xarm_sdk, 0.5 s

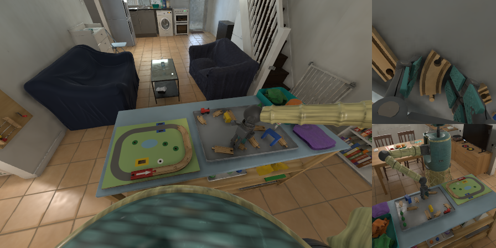R 591 -276 26, 0 0 -100, 62 -79 0, 56. Base. Camera 129 6 661, 68 6 -74, 9 -100 0
arm.set_servo_cartesian([591.1, -275.8, 25.7, 180.0, -0.2, 38.2])
arm.set_gripper_position(425)
base.move(0.0, 0.0, 0.0)

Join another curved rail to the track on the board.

arm.set_servo_cartesian([591.3, -275.7, 25.6, 180.0, -0.2, 38.2])
arm.set_gripper_position(121)
base.move(0.1, 0.0, 0.0)
